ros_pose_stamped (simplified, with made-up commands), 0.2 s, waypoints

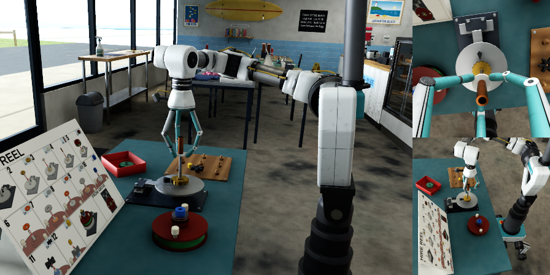R 485 46 161, 0 0 -100, -47 -88 0, 31, tips 0 -21 199, 19 12 199, -20 11 199. Base. Camera 105 1030 540, 28 -92 -29, -95 -30 5
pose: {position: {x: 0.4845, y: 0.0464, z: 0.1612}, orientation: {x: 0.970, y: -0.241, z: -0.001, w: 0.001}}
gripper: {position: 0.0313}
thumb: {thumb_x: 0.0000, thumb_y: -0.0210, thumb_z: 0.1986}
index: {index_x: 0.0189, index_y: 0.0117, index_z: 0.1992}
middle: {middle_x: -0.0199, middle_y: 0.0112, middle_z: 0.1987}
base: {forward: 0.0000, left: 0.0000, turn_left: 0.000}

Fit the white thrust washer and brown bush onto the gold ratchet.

pose: {position: {x: 0.4849, y: 0.0462, z: 0.1333}, orientation: {x: 0.970, y: -0.241, z: 0.000, w: -0.003}}
gripper: {position: 0.0164}
thumb: {thumb_x: 0.0000, thumb_y: -0.0138, thumb_z: 0.1968}
index: {index_x: 0.0073, index_y: 0.0048, index_z: 0.1948}
middle: {middle_x: -0.0077, middle_y: 0.0065, middle_z: 0.1951}
base: {forward: 0.0000, left: -0.0001, turn_left: 0.000}
